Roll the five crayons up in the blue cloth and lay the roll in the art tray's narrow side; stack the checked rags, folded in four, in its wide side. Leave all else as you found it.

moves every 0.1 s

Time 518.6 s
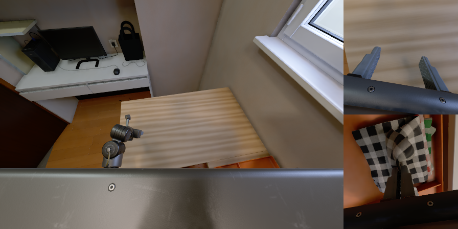C558 R644690243510597476517475405003e571640219 L442676328503591542598505482070e434642230 E500558

R506483485501499495500
R507485484502499496500
R507489484502500496500
R508490482502500496500
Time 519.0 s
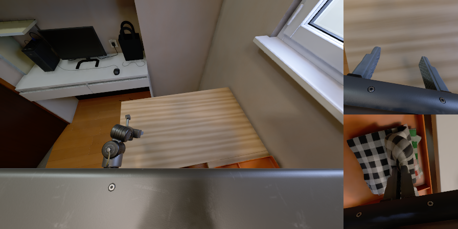C558 R647684236517596479516476404003e567640217 L442676328503591542598505482070e434642230 E500558

R508493480503500497500
R507496481504499499500
R507498482503499500500
R506499483502500500500
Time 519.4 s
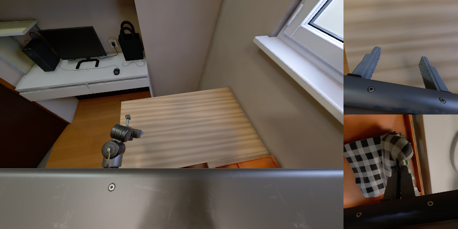C558 R650682228518597484517481403003e564641224 L442676328503591542598505482070e434642230 E500558

R505500484502500500500
R503500487502500500500
R502501489
R501501490501500500500
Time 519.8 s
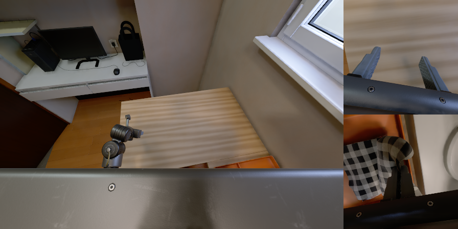C558 R651682224518597486517483403003e564642228 L442676328503591542598505482070e434642230 E500558

R501501493
R501500496
hold
hold
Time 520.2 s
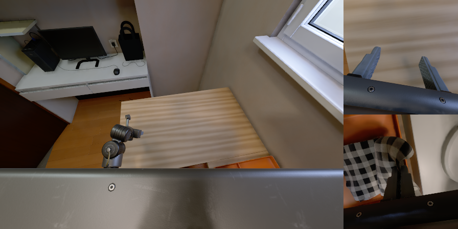C558 R651682222518598487517484403003e565642230 L442676328503591542598505482070e434642230 E500558

R499500502
R498499505499500499500
R498499509
R498499511498500499500
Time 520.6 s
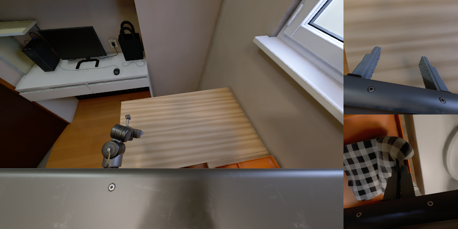C558 R651682224519597486517483403003e564642228 L442676328503591542598505482070e434642230 E500558

R498499513
R497499513498500500500
R497500514
R498501512498500500500
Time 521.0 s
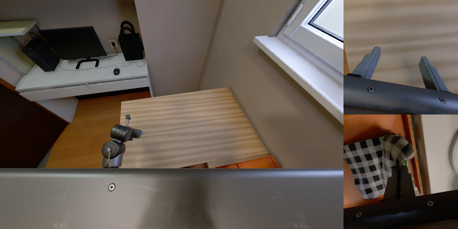C558 R650682230519597483517480403003e564641223 L442676328503591542598505482070e434642230 E500558

R498502512e504499494
R498502512498501500500e505500495
R498503512499501501500e506500496
R499503511498500501500e507499493
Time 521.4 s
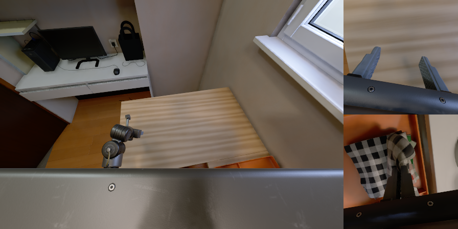C558 R649683234519596481516478404003e566640220 L442675328503591542598505482070e435642230 E500558

R498504511499500502500e507499497
R498505510499500502500e507499499
R498506509499500503500
R498507509499500503500
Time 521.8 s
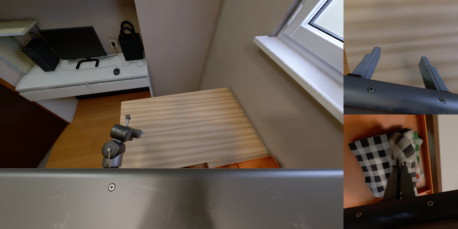C558 R648685238516596479517476404003e569640219 L442676328503591542598505482070e435642230 E500558

R498508509499501503500
R498508508499501503500
R499508506499500503500
R499508506500500503500
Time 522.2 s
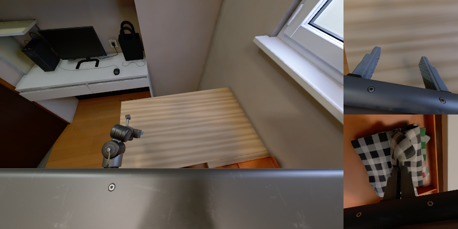C558 R648689241511597477518476405003e572640220 L442676328503591542598505482070e434642230 E500558

R499509506500501503500
R499509506500501503500
R499507504499500503500
R499505503499500503500
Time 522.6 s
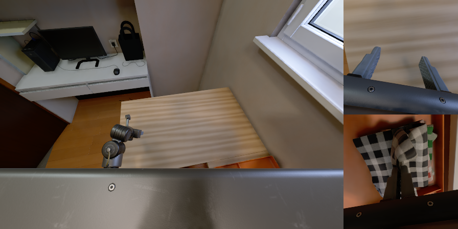C558 R647692243507597477518476405003e574640222 L442676328503591542598505482070e435642230 E500558

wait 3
R500500500
hold
hold
R500500500500499500500
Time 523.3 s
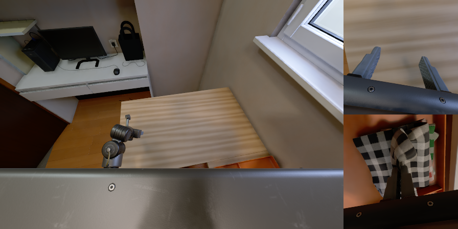C558 R647692244506597477518476405003e574640223 L442676328503591542598505482070e434642230 E500558

R499501500500497500500
R498503500500495501500
R497504500500494501500
R496504500500494501500
